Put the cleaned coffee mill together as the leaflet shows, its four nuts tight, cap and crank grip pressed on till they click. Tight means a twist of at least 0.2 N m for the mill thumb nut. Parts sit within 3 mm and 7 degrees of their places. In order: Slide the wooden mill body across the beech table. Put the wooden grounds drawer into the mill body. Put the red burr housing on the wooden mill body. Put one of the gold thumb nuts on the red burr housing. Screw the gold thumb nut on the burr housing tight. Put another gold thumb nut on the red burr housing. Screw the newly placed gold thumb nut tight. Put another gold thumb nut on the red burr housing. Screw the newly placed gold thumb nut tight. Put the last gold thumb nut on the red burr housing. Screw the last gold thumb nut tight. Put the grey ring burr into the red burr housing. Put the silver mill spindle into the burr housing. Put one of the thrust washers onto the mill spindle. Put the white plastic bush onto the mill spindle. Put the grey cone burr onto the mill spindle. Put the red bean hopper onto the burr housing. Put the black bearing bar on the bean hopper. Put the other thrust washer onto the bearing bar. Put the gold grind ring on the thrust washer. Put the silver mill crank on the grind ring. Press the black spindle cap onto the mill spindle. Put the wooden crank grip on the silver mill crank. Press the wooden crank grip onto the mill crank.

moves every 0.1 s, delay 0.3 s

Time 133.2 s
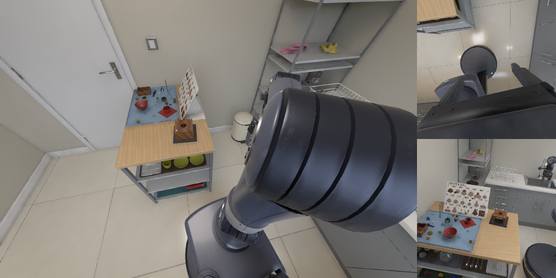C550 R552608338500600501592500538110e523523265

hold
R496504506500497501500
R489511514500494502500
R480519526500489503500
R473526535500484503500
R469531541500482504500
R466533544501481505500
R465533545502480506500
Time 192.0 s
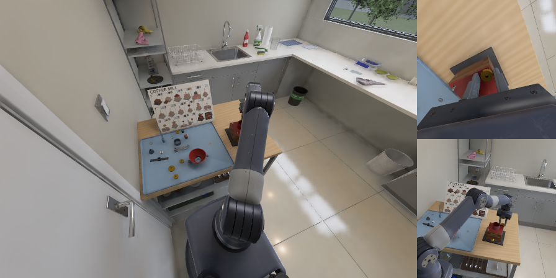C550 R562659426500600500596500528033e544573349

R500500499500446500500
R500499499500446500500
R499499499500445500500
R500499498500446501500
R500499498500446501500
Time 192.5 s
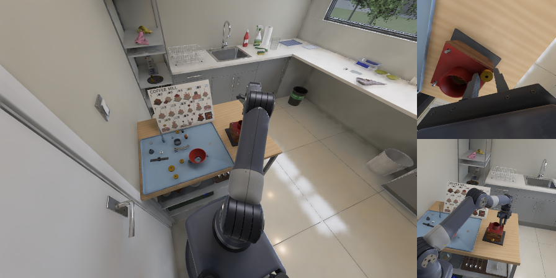C550 R562659426500600500524500597033e544573349

R500499499500446500500
R499499499500445500500
R500499499500449501500
R500499499500469501500
hold
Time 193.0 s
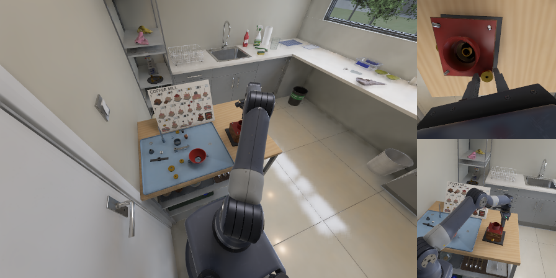C550 R562659426499600500428500570033e544573349

hold
R500499499
R500499499501504500480
R500499499500523499500
R500499499500543499500
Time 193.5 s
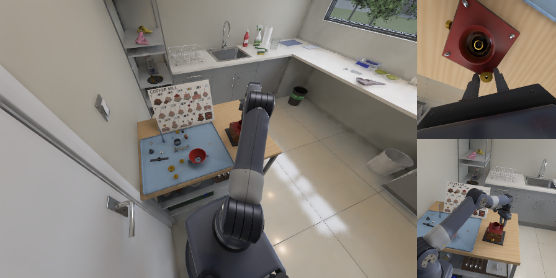C550 R562659426499600499412499548033e544574349

R500499499500553499500
R500499499500555499500
R500499499500554499500
R501499499500555499500
R501499498500555499500
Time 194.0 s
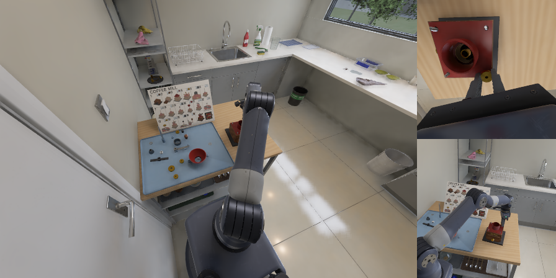C550 R562659426499600500468500595023e544573349

R501500498500555499500
R501500498500555499500
R500500497500554499500
R500500497500555499500
R500500497499555499500
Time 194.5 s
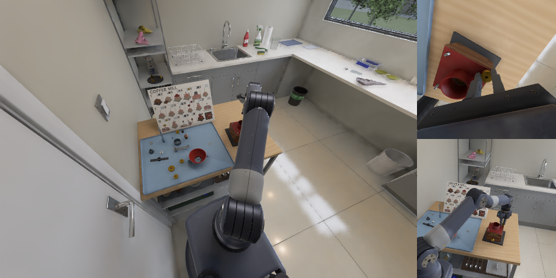C550 R562659426499600500565500576023e544574349

R500500497499556499500
R500500496499556499500
R499500496499554499500
R499500496499554499500
R499500496499554499500
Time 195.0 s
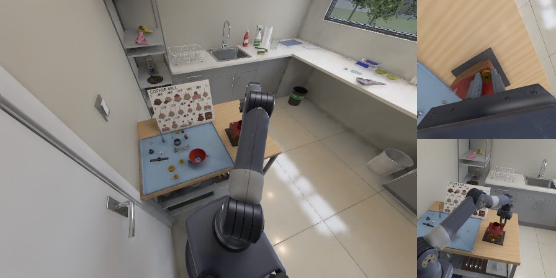C550 R563659426500600500598500481023e544574349

R498500497499555499500
R498500497499555499500
R498500497499555500500
R498500497500554500500
R498500498500554500500
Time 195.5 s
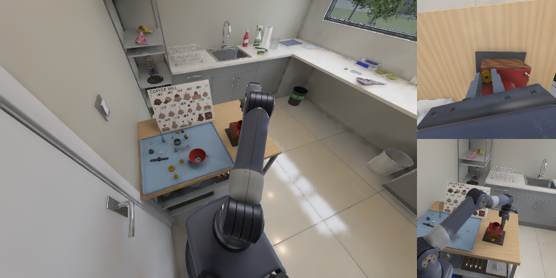C550 R563659426500600500544500410023e544574349

R498500498499554500500
R498500498500555500500
R498500499500553500500
R498500499500555500500
R498500499500555499500
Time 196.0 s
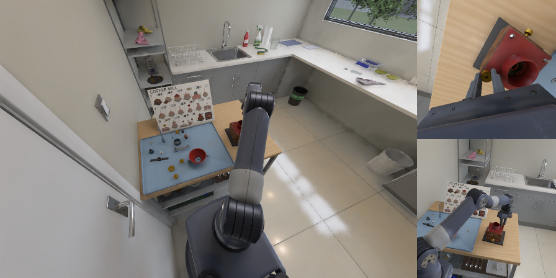C550 R563659426499600500437500423023e544574349

R498500499500547499510
R499500499500508500500
R499500499500467500500
R500499499500449500500
R499498499500446500500
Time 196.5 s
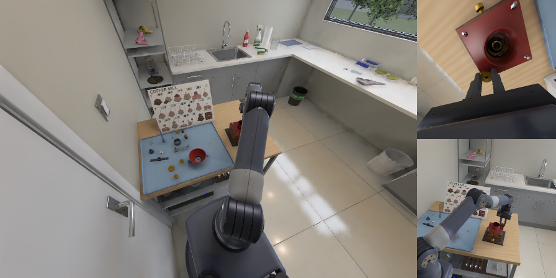C550 R562660426499600500400499491028e544574349

R500499499500446501500
R500499499500446501500
R500499499500445500500
R500499499500446500500
R500499499500445501500
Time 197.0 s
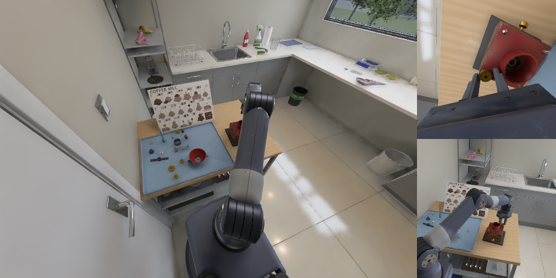C550 R562660426499600499459499409033e544574349

R500499499500445501500
R500499499500445500500
R500499499500445500500
R500499499500446501500
R500499499500445501500
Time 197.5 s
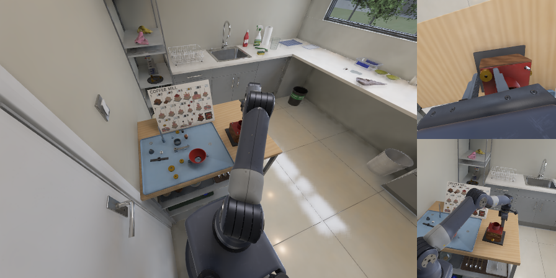C550 R562660426500600500558500419033e544573349

R500499499500446500500
R500499499500446500500
R500499499500445500500
R500499499500445500500
R500499499500445500500
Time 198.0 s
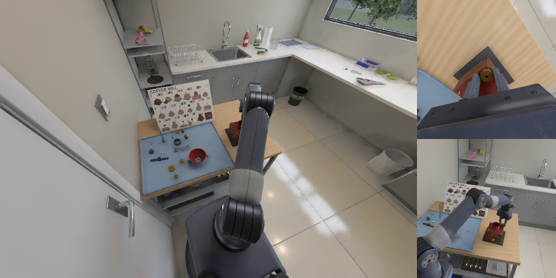C550 R562660426500600500600500508033e544573349

R500499499499446501500
R500499499499446501500
R500500499500447500500
R499499499501445500500
R499499499500445501500
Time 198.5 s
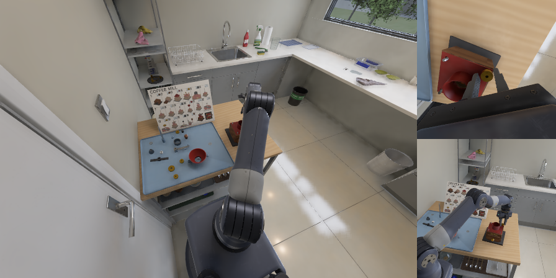C550 R562660426499600500544501590033e544574349

R500499499500445501500
R500499499500445501500
R500498499500446500500
R500499499500450500500
R500499499500469500500
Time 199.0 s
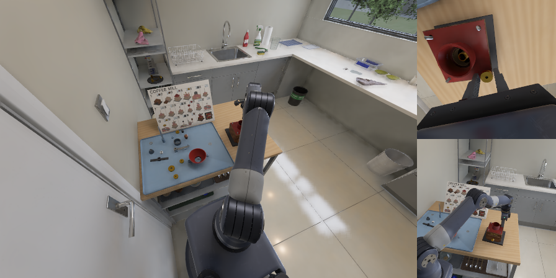C550 R562660426499600500444500583033e544574349

R500499499500489500500
hold
hold
R500499499501524500480
R500499499501547500500
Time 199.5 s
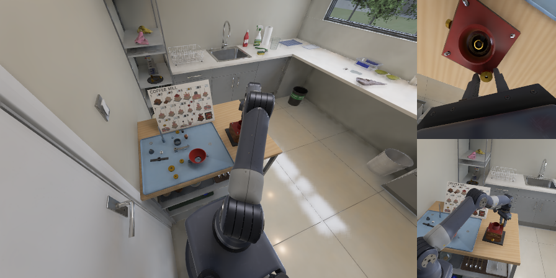C550 R562660426500600499412500547033e544574349

R500499498500554500500
R500500499500554500500
R500500499500554499500
R500500498500556499500
R500500498500556499500
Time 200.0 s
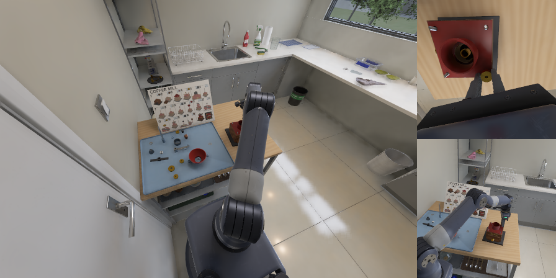C550 R562660426499600500468499595023e544573349

R500500498500554500500
R500500498500554499500
R500500498500554499500
R500500498500554499500
R500500497500554499500
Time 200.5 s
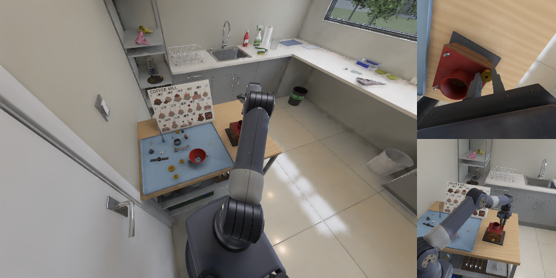C550 R562660426500600500566500575023e544574349

R500500497500554499500
R499500497500555499500
R499500497500555499500
R499500497500553500500
R499500497499554500500
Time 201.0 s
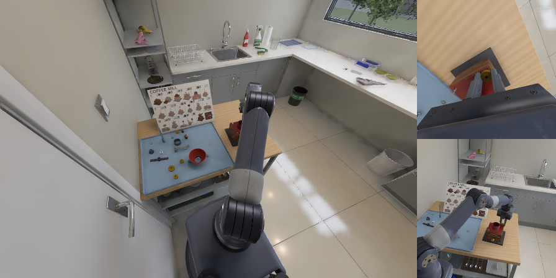C550 R563660426500600500598500481023e544574349

R499500497499555500500
R499500497500554500500
R498500497500554499500
R498500498499555499500
R498500498499554500500
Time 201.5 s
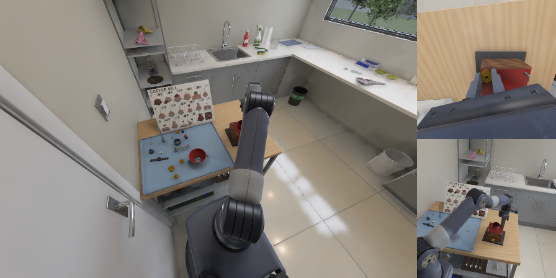C550 R563660426500600500535500406023e544574349

R498500498500554500500
R498500498500554500500
R498500498500554500500
R498500498500555499500
R499500499500554499500
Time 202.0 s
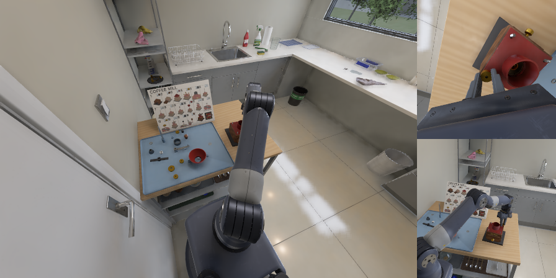C550 R563660426499600499437499422023e544574349

R499500499500546499510
R499500499500509500500
R499500499500467500500
R500499499500448500500
R500498499500446500500
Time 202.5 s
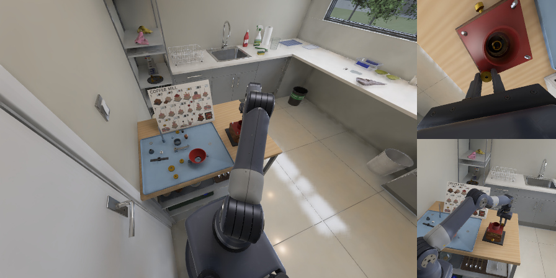C550 R562660426499600499401499487033e544574349

R500499499500446501500
R500499499500446501500
R500499499500446501500
R500499499500446501500
R500499499500444500500
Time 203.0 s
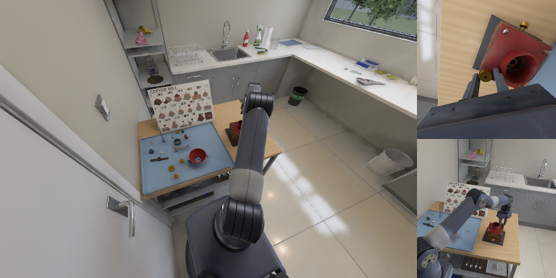C550 R562660426500600499459499409033e544574349

R500499499500446500500
R500499499500446501500
R500499499500445501500
R500499499500445501500
R500499499500446500500
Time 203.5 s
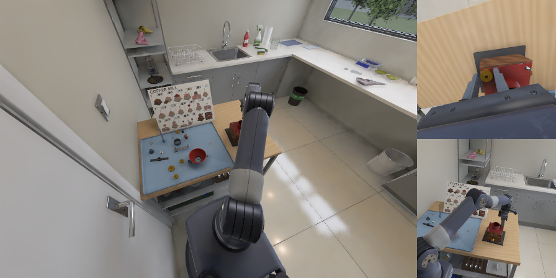C550 R562660426500600499557500418033e544574349

R500499498500446500500
R500499498500446501500
R500499499500446501500
R500499499500445500500
R499499499500446500500
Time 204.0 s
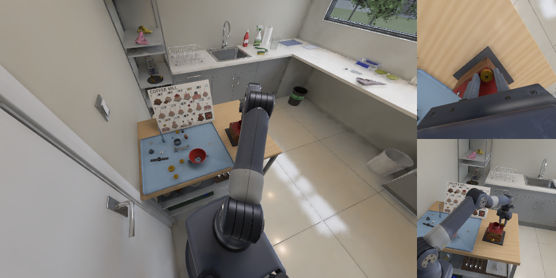C550 R562660426500600500600500508033e544573349

R500499499500445500500
R500499499500447501500
R500499499500445501500
R500499499500445500500
R500499499500446500500
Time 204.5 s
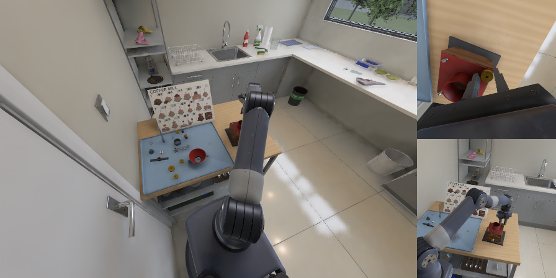C550 R562660426500600500544500590033e544573349

R499499499500446501500
R500499499500445501500
R500499499500446500500
R500499499500449500500
R500499499500469500500
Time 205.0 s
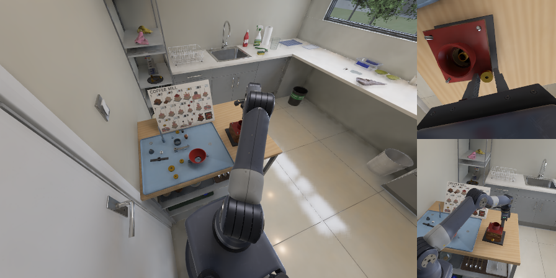C550 R562660426499600500445500584033e544574349

R500499499500489500500
hold
hold
R500499499501523500480
R500499499501546500500
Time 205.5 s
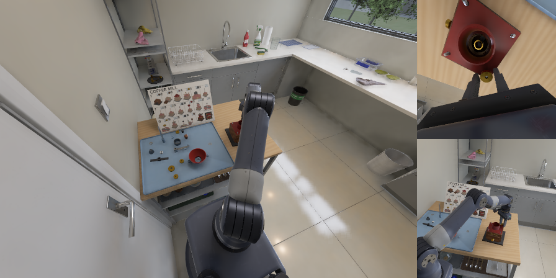C550 R562660426500600499412500547033e544574349

R500499499500554500500
R500500499500555500500
R500500499500555499500
R500500498500554499500
R500500498500554499500
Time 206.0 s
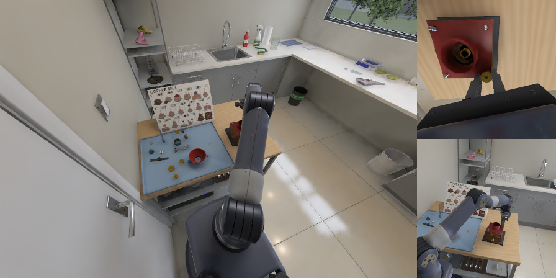C550 R562660426499600500469499595024e544574349

R500500498500555500500
R500499498500554500500
R500499498500555500500
R500499498500555500500
R500500497500554499500
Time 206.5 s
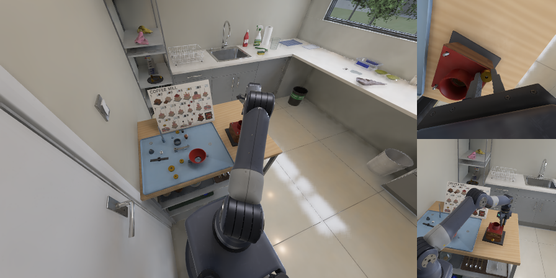C550 R562660426500600500565500576023e544573349

R500500497500554499500
R499500497499554500500
R499500497499555500500
R499500497499555500500
R499500497500555499500
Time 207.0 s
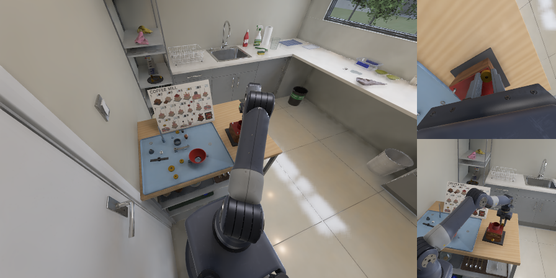C550 R563660426500600500598500482023e544574349

R499500497499554499500
R499500497499554500500
R499500497500555500500
R498500498500555500500
R498500498500554500500
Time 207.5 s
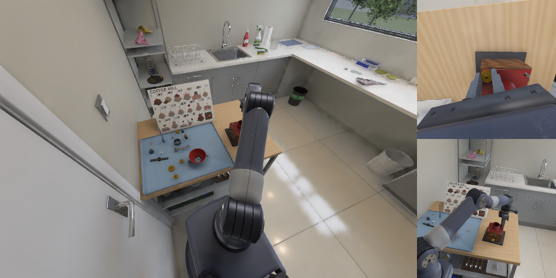C550 R563660426500600500534500406023e544574349

R498500498500555500500
R498500498500555500500
R499500498500554499500
R499500498500554499500
R499500498500555499500
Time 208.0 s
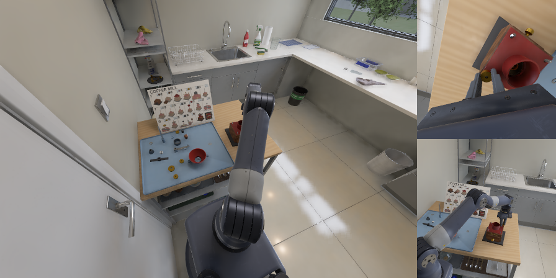C550 R563660426499600500444499417023e544574349

R499500499500547500510
R499500499500508500500
R499499499500469500500
R499498499500451500500
R500499499500448500500
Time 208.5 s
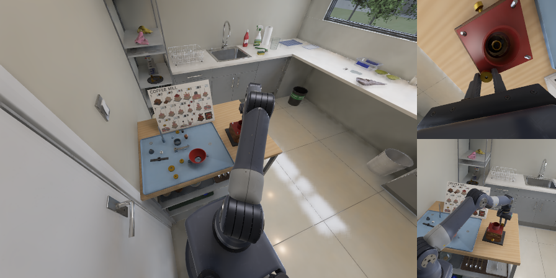C550 R562660426499600500401499487033e544574349

R500499499500448500500
R500499499500448501500
R500499499500447501500
R501499499500449500500
R500499499500448500500
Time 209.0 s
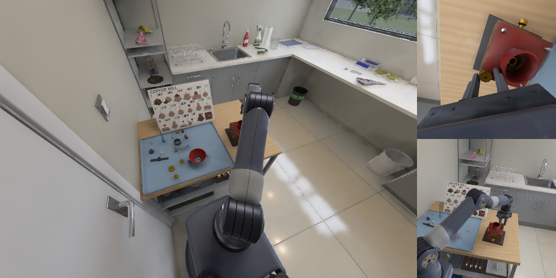C550 R562660426499600499455499411033e544574349

R500499499500447501500
R500499499500448501500
R500499499500448500500
R500499499500448500500
R500499498500448501500
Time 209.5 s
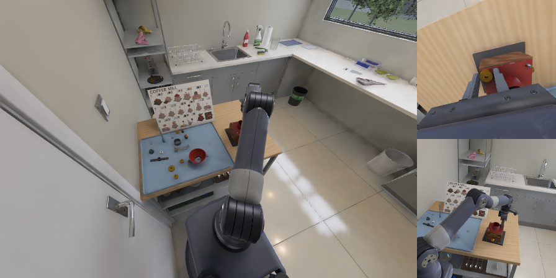C550 R562660426500600499549500413033e544574349

R500499498500447501500
R500499499500448500500
R500499499500449500500
R500499499500449500500
R500499499500448500500
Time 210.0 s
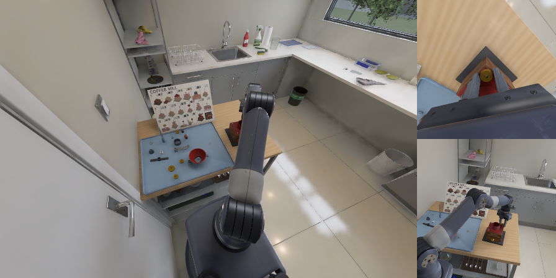C550 R562660426500600500600500494033e544574349

R499499499500447501500
R499499499500448501500
R500499499500449500500
R500499499500449500500
R500499499500449500500
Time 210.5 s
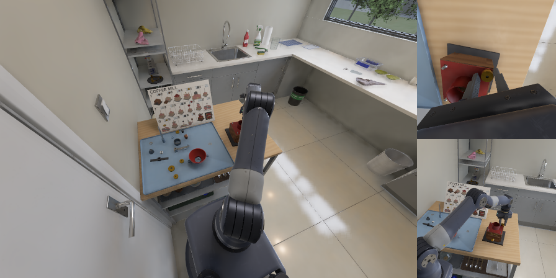C550 R562660426499600500560500580033e544573349

R500499499500447500500
R500499499500449501500
R500499499500448501500
R500499499500452500500
R500499499500469500500
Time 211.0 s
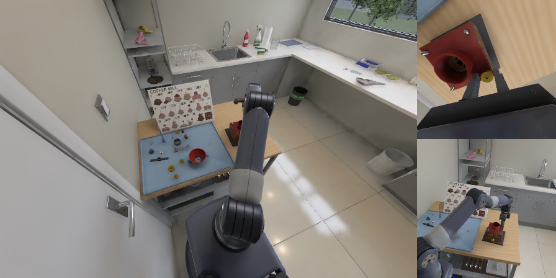C550 R562660426499600500466500594033e544574349

hold
hold
hold
R500499499500522500480
R500499499500544500500
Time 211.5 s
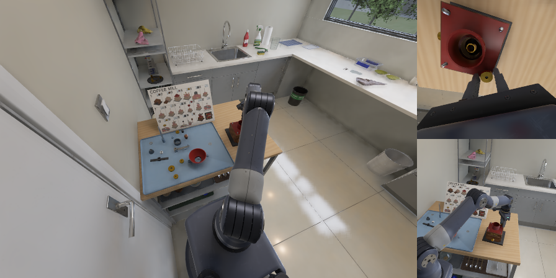C550 R562660426499600500427500569033e544574349

R500499499500552499500
R500499499500551499500
R500499498500552499500
R500499498500553499500
R500500498500551499500
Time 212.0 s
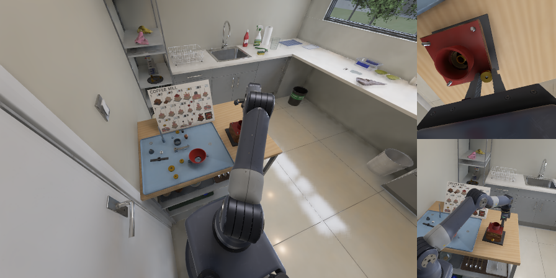C550 R562660426499600500490500600025e544574349

R500500498500553499500
R500500498500551499500
R500500498500552499500
R500500497500552499500
R500500497500551499500
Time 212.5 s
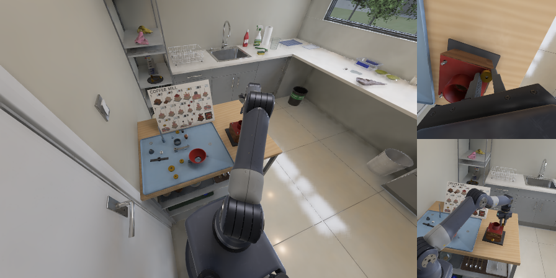C550 R562660426500600500579500562025e544574349

R499500497500552499500
R499500497500552499500
R499500497500552500500
R499500497499552500500
R499500497499551500500
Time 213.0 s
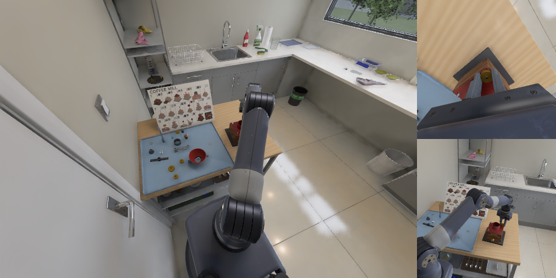C550 R562660426500600500597500478025e544574349

R499500497500552500500
R499500497500553499500
R498500498499552500500
R498500498500553500500
R498500498500549500500
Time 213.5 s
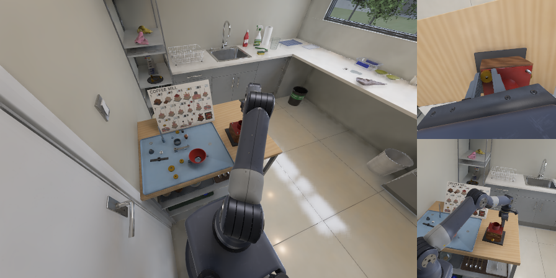C550 R563660426500600500535500406025e544574349

R498500498500537500500
R500499499500500500500
hold
hold
hold
